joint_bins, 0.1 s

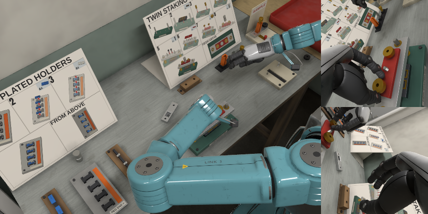R joints 66 54 -85 121 22 -27 24, 477 -89 172, 51 18 -84, 32 87 38, 33, tips 15 23 124, 24 71 125, 6 71 125. L joints 81 53 -103 124 42 -45 44, 412 129 113, 1 0 -100, -71 70 -1, 7, tips 2 -31 125, 28 -63 126, 7 -44 69. Torso joints 348. Base. Camera 29 614 1006, 46 -37 -81, -64 -77 -2

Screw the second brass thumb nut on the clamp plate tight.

128 128 128 128 128 128 128 89 128 128 128 128 128 128 128 128 128 128 128 128 128 128 128 128 41 131 129 127 126 128 127 128 128 128 128 128 128 128
